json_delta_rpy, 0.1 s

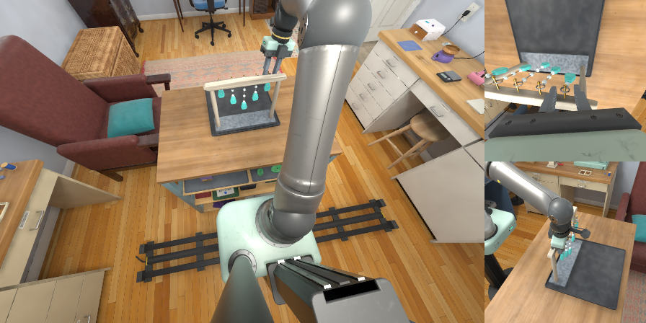R 586 -79 259, -11 18 -98, 13 -97 -20, 33. Camera -6 139 688, 44 -8 -89, -17 -98 0

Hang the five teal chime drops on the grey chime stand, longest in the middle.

{"arm": {"position": {"x": 3.9, "y": 0.3, "z": -0.2}}}
